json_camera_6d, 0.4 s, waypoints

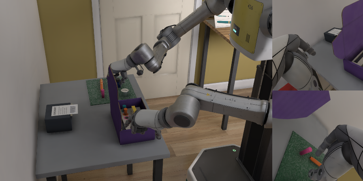R -101 -41 1625, -13 65 75, -99 -12 -6, 20, tips 14 25 134, 17 77 136, 7 47 80, -11 44 71. L 22 139 1151, -11 57 82, 96 27 -6, 74, tips 9 10 133, 16 -112 134, 7 -47 80, -11 -43 72. Base. Camera 898, 0 -86 -52
{"right": {"position": [-0.101, -0.041, 1.625], "rotation": [-0.053, 0.753, -0.656, -0.990, -0.125, -0.063], "gripper": 0.020, "thumb": [0.014, 0.025, 0.134], "index": [0.017, 0.077, 0.136], "middle": [0.007, 0.047, 0.080], "ring": [-0.011, 0.044, 0.071]}, "left": {"position": [0.022, 0.139, 1.151], "rotation": [0.256, -0.776, 0.576, 0.960, 0.274, -0.057], "gripper": 0.074, "thumb": [0.009, 0.010, 0.133], "index": [0.016, -0.112, 0.134], "middle": [0.007, -0.047, 0.080], "ring": [-0.011, -0.043, 0.072]}, "base": [0.000, 0.000, 0.000]}

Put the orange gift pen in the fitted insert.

{"right": {"position": [-0.187, -0.070, 1.739], "rotation": [0.119, 0.726, -0.677, -0.992, 0.066, -0.103], "gripper": 0.020, "thumb": [0.014, 0.025, 0.134], "index": [0.016, 0.076, 0.136], "middle": [0.007, 0.047, 0.080], "ring": [-0.011, 0.044, 0.071]}, "left": {"position": [0.022, 0.139, 1.152], "rotation": [0.256, -0.776, 0.576, 0.960, 0.274, -0.058], "gripper": 0.074, "thumb": [0.009, 0.010, 0.133], "index": [0.016, -0.113, 0.135], "middle": [0.007, -0.047, 0.080], "ring": [-0.010, -0.042, 0.072]}, "base": [0.000, 0.000, 0.000]}
